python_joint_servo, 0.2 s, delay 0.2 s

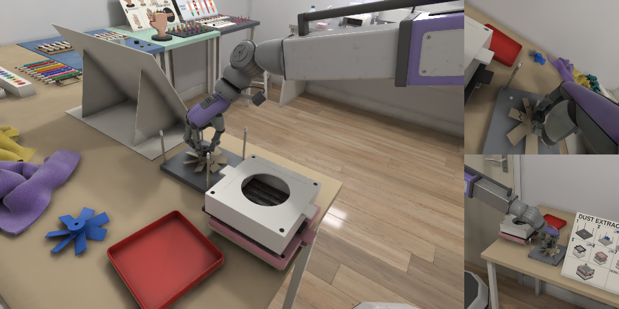R joints 4 75 174 36 -59 -74, 732 49 820, 0 -1 -100, 58 82 -1, 17, tips 16 31 122, 24 63 123, 6 64 123, -7 28 65, -17 31 57. Torso joints 695. Base. Camera 391 517 1216, 40 -71 -58, -85 -52 5
arm.servo_j([0.076, 1.305, 0.174, 0.629, -1.034, -1.291])
arm.gripper.move(0.017)
arm.move_thumb(0.016, 0.031, 0.122)
arm.move_index(0.024, 0.063, 0.123)
arm.move_middle(0.006, 0.064, 0.123)
arm.move_ring(-0.007, 0.028, 0.065)
arm.move_little(-0.017, 0.031, 0.057)
torso.move(0.695)
base.move(0.000, 0.000, 0.000)

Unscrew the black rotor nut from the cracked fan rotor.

arm.servo_j([0.074, 1.338, 0.269, 0.600, -1.587, -1.992])
arm.gripper.move(0.002)
arm.move_thumb(0.015, 0.050, 0.115)
arm.move_index(0.022, 0.054, 0.120)
arm.move_middle(0.005, 0.054, 0.119)
arm.move_ring(-0.008, 0.029, 0.063)
arm.move_little(-0.016, 0.031, 0.058)
